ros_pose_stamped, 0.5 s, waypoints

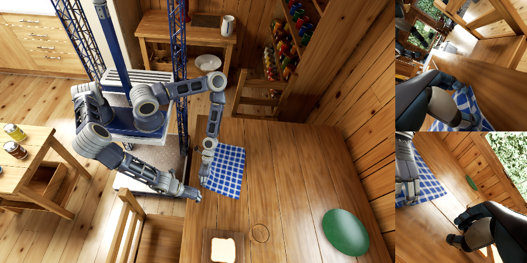R 534 410 118, 1 18 -98, 4 98 18, 20, tips 13 23 104, 18 56 106, 4 56 106, -10 56 102. L 384 449 16, 13 9 -99, -96 25 -11, 48, tips 8 -6 104, 18 -54 105, 3 -80 105, -10 -90 102. Camera 866 434 1116, -59 -3 -81, -9 100 2
right_pose: {position: {x: 0.5341, y: 0.4101, z: 0.1176}, orientation: {x: 0.019, y: 0.996, z: 0.090, w: 0.003}}
right_gripper: {position: 0.0200}
right_thumb: {thumb_x: 0.0129, thumb_y: 0.0230, thumb_z: 0.1045}
right_index: {index_x: 0.0178, index_y: 0.0557, index_z: 0.1056}
right_middle: {middle_x: 0.0036, middle_y: 0.0556, middle_z: 0.1057}
right_ring: {ring_x: -0.0103, ring_y: 0.0560, ring_z: 0.1023}
left_pose: {position: {x: 0.3842, y: 0.4491, z: 0.0161}, orientation: {x: -0.614, y: 0.786, z: -0.006, w: 0.079}}
left_gripper: {position: 0.0484}
left_thumb: {thumb_x: 0.0081, thumb_y: -0.0060, thumb_z: 0.1039}
left_index: {index_x: 0.0180, index_y: -0.0539, index_z: 0.1053}
left_middle: {middle_x: 0.0034, middle_y: -0.0800, middle_z: 0.1054}
left_ring: {ring_x: -0.0102, ring_y: -0.0903, ring_z: 0.1025}

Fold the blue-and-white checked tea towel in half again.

right_pose: {position: {x: 0.5345, y: 0.4104, z: 0.1173}, orientation: {x: 0.019, y: 0.996, z: 0.090, w: 0.003}}
right_gripper: {position: 0.0198}
right_thumb: {thumb_x: 0.0129, thumb_y: 0.0228, thumb_z: 0.1045}
right_index: {index_x: 0.0181, index_y: 0.0558, index_z: 0.1059}
left_pose: {position: {x: 0.3844, y: 0.4451, z: 0.0138}, orientation: {x: -0.654, y: 0.752, z: -0.004, w: 0.077}}
left_gripper: {position: 0.0515}
left_thumb: {thumb_x: 0.0095, thumb_y: -0.0027, thumb_z: 0.1040}
left_index: {index_x: 0.0180, index_y: -0.0544, index_z: 0.1057}
left_middle: {middle_x: 0.0035, middle_y: -0.0799, middle_z: 0.1055}
left_ring: {ring_x: -0.0102, ring_y: -0.0902, ring_z: 0.1025}
